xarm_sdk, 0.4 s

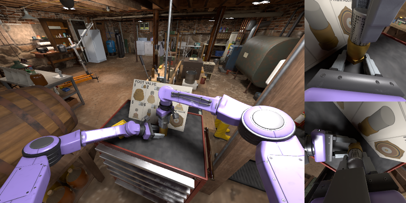R 574 -47 100, 0 0 -100, 65 -76 0, 44. L 569 -30 20, 26 -88 -41, -96 -28 0, 51. Base. Camera 138 4 566, 82 4 -57, 5 -100 0
right.set_servo_cartesian([573.9, -47.0, 99.8, 179.8, 0.0, 40.8])
right.set_gripper_position(394)
left.set_servo_cartesian([568.9, -29.7, 19.9, 180.0, -65.9, -73.5])
left.set_gripper_position(465)
base.move(0.0, 0.0, 0.0)

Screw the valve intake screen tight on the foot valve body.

right.set_servo_cartesian([574.0, -47.0, 99.5, 179.8, 0.0, -18.2])
right.set_gripper_position(305)
left.set_servo_cartesian([569.6, -29.8, 20.0, 180.2, -65.8, -73.4])
left.set_gripper_position(373)
base.move(0.1, 0.0, 0.0)
